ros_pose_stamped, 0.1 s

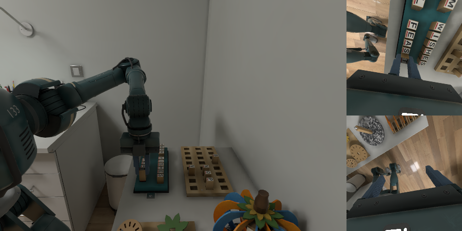R 373 -361 290, 0 0 -100, 0 -100 0, 110. L 360 213 49, 1 0 -100, 97 26 1, 19. Base. Camera 564 -266 432, -20 91 -36, 97 22 1
right_pose: {position: {x: 0.3728, y: -0.3607, z: 0.2899}, orientation: {x: -1.000, y: 0.000, z: 0.000, w: 0.000}}
right_gripper: {position: 0.1100}
left_pose: {position: {x: 0.3603, y: 0.2128, z: 0.0492}, orientation: {x: 0.610, y: 0.792, z: 0.001, w: 0.005}}
left_gripper: {position: 0.0188}
base: {forward: 0.0000, left: 0.0000, turn_left: 0.000}

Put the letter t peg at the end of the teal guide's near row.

left_pose: {position: {x: 0.3603, y: 0.2128, z: 0.0442}, orientation: {x: 0.610, y: 0.792, z: 0.001, w: 0.005}}
left_gripper: {position: 0.0099}
